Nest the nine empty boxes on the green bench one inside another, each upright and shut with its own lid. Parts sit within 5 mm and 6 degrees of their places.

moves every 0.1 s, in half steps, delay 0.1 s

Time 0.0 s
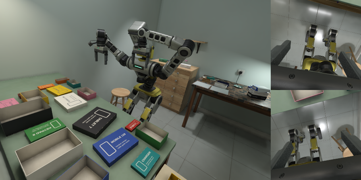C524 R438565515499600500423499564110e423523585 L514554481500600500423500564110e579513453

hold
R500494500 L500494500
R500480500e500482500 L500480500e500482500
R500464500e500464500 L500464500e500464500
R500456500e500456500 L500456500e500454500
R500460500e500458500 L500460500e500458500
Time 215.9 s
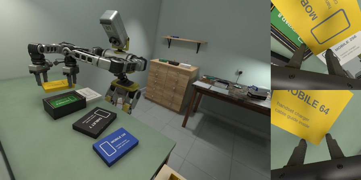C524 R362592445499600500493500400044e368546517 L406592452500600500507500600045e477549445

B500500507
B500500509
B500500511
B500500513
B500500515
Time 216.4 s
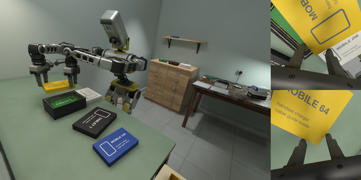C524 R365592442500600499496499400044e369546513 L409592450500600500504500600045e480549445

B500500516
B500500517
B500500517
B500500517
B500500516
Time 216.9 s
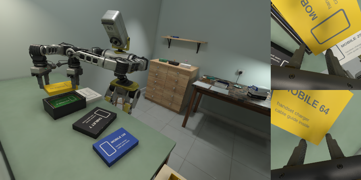C524 R372592435500600500502500400044e371546506 L415592446500600500498500600045e487549446

B500500515
B500500513
B500500512
B500500510
B500500507
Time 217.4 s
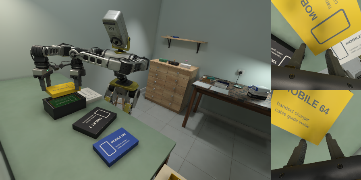C524 R377592430500600499507500400044e373546501 L420592443500600500493500600045e491549446

B500500504
hold
hold
R500502500500500500500 L500502500500500500500
R498516502 L498518500
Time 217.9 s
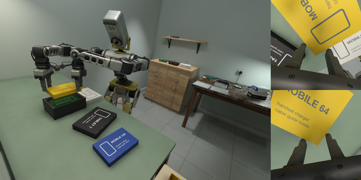C524 R379592429499600499508499400044e373546500 L421592442500600500492500600045e492549446

R497532506500502500500 L496536500500502500500
R497540506 L494542501
R496538504 L494538501
R500524504 L496522500
L498508500
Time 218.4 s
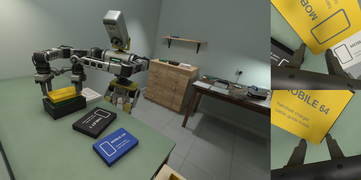C524 R377600430499600499507499400044e371550502 L420600443500600501493500600045e492554446

R502500502
hold
R502500500502500500500 L500502498
R504510500500500504500 L502518498499500506500
R506520497501498508500 L504534498499498510500
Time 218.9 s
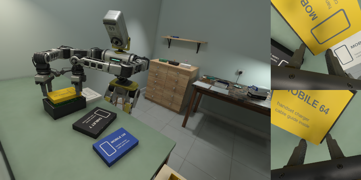C524 R378601430498600500506500400044e371551501 L420602443499600500493500600045e493555446

R506518497501498508500 L504530498501498508500
R506510499 L502516498500500504500
R504506502 L502508500
R506506499 L504506500498500502500
R506508499 L502506498
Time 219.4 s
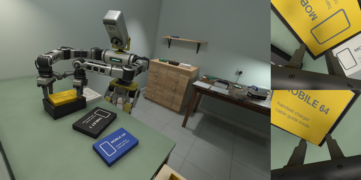C524 R379604429494600500507500400044e372552501 L421607443495600500493500600045e496559444

R504508500 L502508498
R500506502 L498506498
R498502502 L496502500
R496502502498500498500 L494500501500498498500
R496504502498500496500 L494498503498498496500
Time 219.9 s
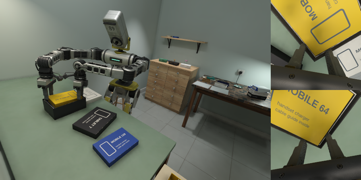C524 R378606429494600499507499400044e371552501 L421608443495600500493500600045e495559444

R498508502499498494500 L494498501498500496500
R498508500499498494500 L496500500498500496497
R500506500500500496500 L496500498500500496500
R500504498502500498500 L496500496502500498500
R500504498504500498500 L496500496504500498500
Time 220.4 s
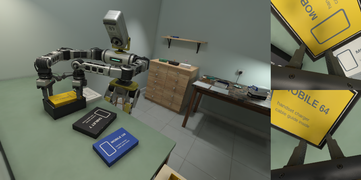C524 R378607429498600499507499400044e371554502 L420608443499600499492501600044e493559446

R502506500504500496500 L498500498504500498490
R502508500 L498504500502500500490
R506510501 L498506500500500502505
hold
R504502502502498500522 L498502498498500500526
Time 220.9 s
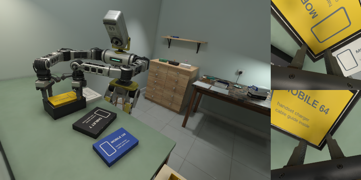C524 R378609429499600500507500400044e371555501 L420609443500600501492499600044e492559446

L498500500500500500500
R500502500500500500500
hold
L500502500
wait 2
R500482498 L502482498
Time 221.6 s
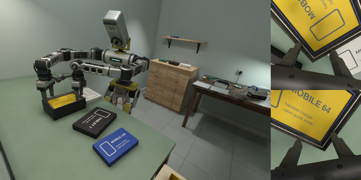C524 R378609429499600500508500400066e371555501 L420609443500600501492499600066e492559446

R506466501500502500500 L505466495500504500500
R535464508500516500500e498478504 L525464475500516500500e523478487
R564478515500528500500e498482502 L547478454500528500500e547482484
R581490517500536500500e500486502 L559490439500534500500
R583498520500538500478e504498496 L561498438500538500478
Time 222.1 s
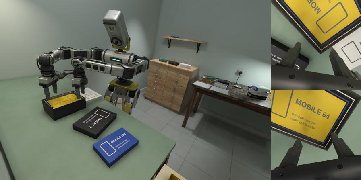C524 R387603431499600500494500400066e371550501 L427603436500600501507499600066e500555443

R583500520500538500500e509500491 L561500438500538500500
R585502518502538500500e516498486 L561502438500538500500
R587500518500538498500e518498484 L561502438500538500500
R585500520500538500500e518498486 L561500438498538500500
R583500520500540500500e524498481 L561500438498538500500
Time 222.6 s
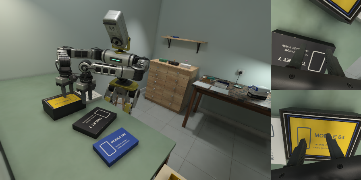C524 R410603436499600500460499408044e375550498 L443603419500600501541499591044e513555439

R583500518500540500500e528492481 L561500438500538500500
R585500518500538498500 L561500436500538500500
R585502520502538500500 L561500438498538500500
R585502520500538500500 L561500438498538500500
R583502518500538500500 L559502441500538498500
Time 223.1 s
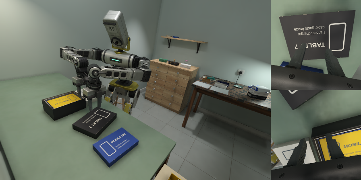C524 R433603441499600500430499428044e384549492 L459603402500600500570500572044e522555439

R568500516500532498500 L550500450500532498500
R552500512500524498500 L538500461498524500500
R527500507500512500500 L520500480498514500500
hold
L500500500
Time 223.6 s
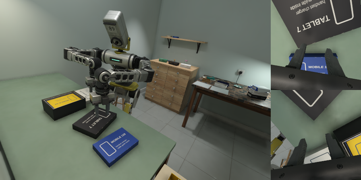C524 R446603444499600500417499445044e390549489 L469603392500600500583500555044e524555438

hold
L500500500
B500500504
R500500500 B500500512
B500500521
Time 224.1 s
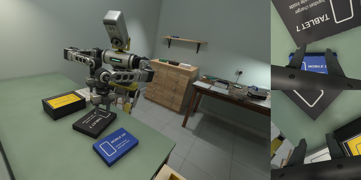C524 R447603444499600500417499444044e390549489 L470603392500600499583500555044e524555439

R502500500 L502500500 B500500529
R502500500 B500500536
L502500500 B500500543
R502500500 B500500551
B500500558
